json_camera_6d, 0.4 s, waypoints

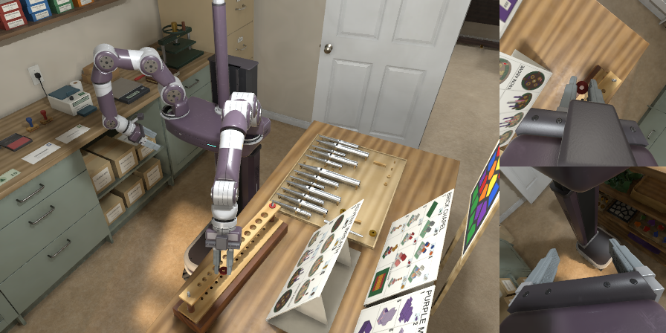R -442 -118 1716, 69 36 62, 34 60 -73, 94. L -75 289 1043, -4 97 23, -100 -5 8, 24. Base. Camera 1147, 0 -77 -63
{"right": {"position": [-0.442, -0.118, 1.716], "rotation": [0.637, -0.715, -0.289, 0.341, 0.597, -0.726], "gripper": 0.094}, "left": {"position": [-0.075, 0.289, 1.043], "rotation": [-0.090, 0.222, -0.971, -0.995, -0.054, 0.079], "gripper": 0.024}, "base": [0.000, 0.000, 0.000]}

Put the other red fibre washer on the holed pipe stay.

{"right": {"position": [-0.442, -0.118, 1.716], "rotation": [0.636, -0.715, -0.289, 0.341, 0.597, -0.726], "gripper": 0.094}, "left": {"position": [-0.159, 0.339, 1.064], "rotation": [-0.201, 0.200, -0.959, -0.975, -0.140, 0.175], "gripper": 0.015}, "base": [0.000, 0.000, 0.000]}
